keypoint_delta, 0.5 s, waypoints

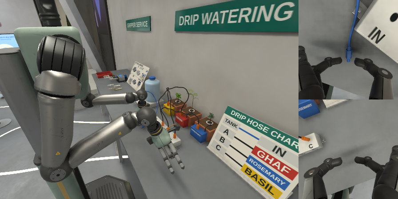R 84 515 469, 45 89 7, 16 0 -99, 28, tips 0 -23 129, 23 103 129, 0 22 131, -23 101 131. L -65 625 824, -1 100 -3, 84 0 -55, 28, tips 0 24 129, 23 -102 129, 0 -22 130, -23 -102 129. Base. Camera 1452, -1 46 89, 100 3 0

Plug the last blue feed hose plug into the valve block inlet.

R500500500499500504501500496t500499500i500500500m500500500r500503497 L506528508497500504503500496t500500499i500499499m500499500r500501500 B500500500
